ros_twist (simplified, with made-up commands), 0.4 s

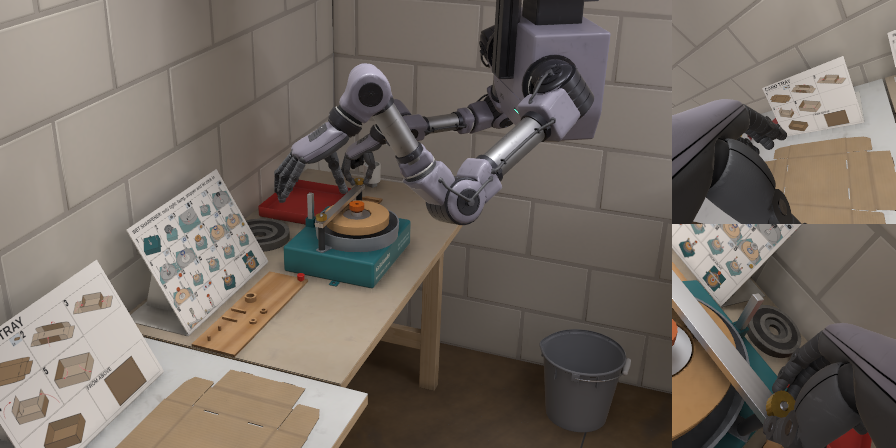R 386 -417 186, 0 0 -100, 98 -20 0, 22, tips 15 27 124, 22 63 125, 5 64 125, -12 42 56, -28 40 51. L 592 425 527, 0 0 -100, -100 0 0, 96, tips 15 12 123, 26 -105 124, 5 -106 125, -16 -106 122, -40 -102 103. Base. Camera 725 1995 1202, -10 -90 -43, -99 12 -1

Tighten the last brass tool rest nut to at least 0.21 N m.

right_twist: {linear: {x: 0.003, y: -0.005, z: -0.002}, angular: {x: 0.00, y: 0.00, z: -2.10}}
right_gripper: {position: 0.007}
right_thumb: {thumb_x: -0.001, thumb_y: -0.005, thumb_z: 0.001}
right_index: {index_x: 0.003, index_y: 0.002, index_z: 0.001}
right_middle: {middle_x: 0.000, middle_y: 0.003, middle_z: 0.002}
right_ring: {ring_x: 0.000, ring_y: 0.000, ring_z: 0.000}
right_little: {little_x: 0.000, little_y: 0.000, little_z: 0.000}
left_twist: {linear: {x: 0.000, y: 0.000, z: 0.000}, angular: {x: 0.00, y: 0.00, z: 0.00}}
left_gripper: {position: 0.096}
left_thumb: {thumb_x: 0.000, thumb_y: 0.000, thumb_z: 0.000}
left_index: {index_x: 0.000, index_y: 0.000, index_z: 0.000}
left_middle: {middle_x: 0.000, middle_y: 0.000, middle_z: 0.000}
left_ring: {ring_x: 0.000, ring_y: 0.000, ring_z: 0.000}
left_little: {little_x: 0.000, little_y: 0.000, little_z: 0.000}
cmd_vel: {linear: {x: 0.000, y: 0.000}, angular: {z: 0.000}}
